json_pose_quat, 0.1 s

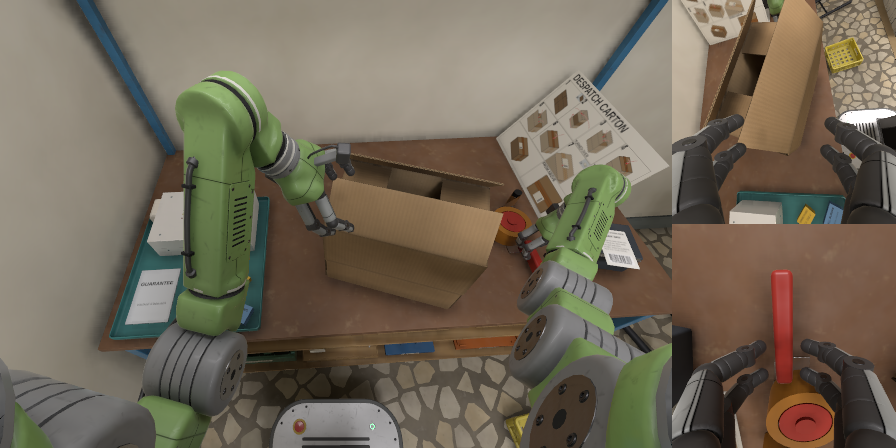R 529 -542 53, 0 0 -100, -6 100 0, 38, tips 18 -27 147, 18 27 147, -18 26 147, -18 -27 146. L 451 -8 362, 21 -52 -83, -96 3 -26, 90, tips 18 53 146, 18 -53 147, -18 -53 146, -18 53 147. Base. Head 0 55. Camera 106 -2 784, 57 0 -82, 0 -100 0
{"right": {"position": [0.529, -0.542, 0.053], "rotation": [0.001, 0.032, -0.999, -0.002], "gripper": 0.038, "thumb": [0.018, -0.027, 0.147], "index": [0.018, 0.027, 0.147], "middle": [-0.018, 0.026, 0.147], "ring": [-0.018, -0.027, 0.146]}, "left": {"position": [0.451, -0.008, 0.362], "rotation": [0.099, 0.641, -0.710, 0.274], "gripper": 0.090, "thumb": [0.018, 0.053, 0.146], "index": [0.018, -0.053, 0.147], "middle": [-0.018, -0.053, 0.146], "ring": [-0.018, 0.053, 0.147]}, "base": [0.000, 0.000, 0.000], "head": [-0.001, 0.960]}

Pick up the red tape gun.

{"right": {"position": [0.529, -0.542, 0.034], "rotation": [-0.001, 0.032, -0.999, 0.000], "thumb": [0.018, -0.026, 0.147], "ring": [-0.018, -0.027, 0.147]}, "left": {"rotation": [0.100, 0.641, -0.710, 0.274], "gripper": 0.089, "thumb": [0.019, 0.053, 0.147], "middle": [-0.018, -0.053, 0.147]}}
